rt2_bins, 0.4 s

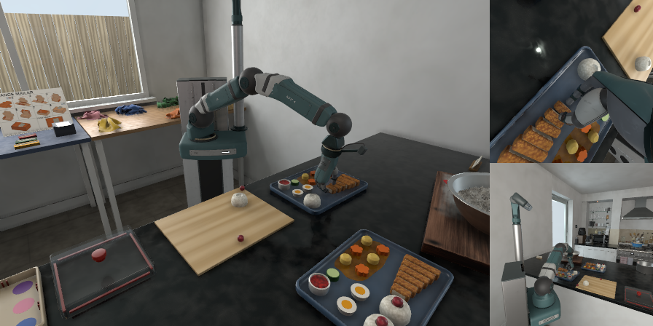R 457 477 38, -43 40 -81, 39 -73 -57, 12, tips 16 27 124, 16 64 126, 6 43 69. Base. Camera 1297 139 523, -91 4 -42, 5 100 -1

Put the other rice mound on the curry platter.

0 132 96 158 144 116 160 223 128 130 128 127 128 127 128 128 130 128 128 128
